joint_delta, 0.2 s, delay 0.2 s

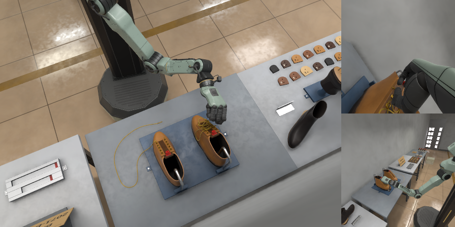R joints -43 36 95 -50 -66 14, 728 370 165, 67 -26 -70, 74 28 61, 0, tips 22 42 129, 24 71 131, 8 52 90, -14 48 80. Torso joints 460. Camera 1082 100 1236, -38 8 -92, 23 97 -2

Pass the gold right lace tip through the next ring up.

R491510464465503500499t500500500i500500500m500500500r500500499
